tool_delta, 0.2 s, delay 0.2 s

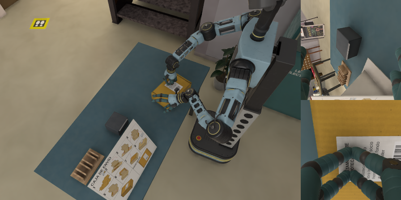R 97 1243 952, -2 100 2, 76 3 -64, 0, tips 19 -3 130, 19 6 130, -19 3 130, -19 -6 130. L 19 1133 696, -82 56 10, 55 82 -14, 112, tips 18 66 131, 19 -66 131, -19 -66 131, -19 66 131. Base. Camera 2121, -3 84 54, 100 4 0

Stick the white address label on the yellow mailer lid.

R500500509500500500501t500509495i500483490m500484491r500515491 L499500500500500500500t500500500i500500500m500499500r500500500 B500500500
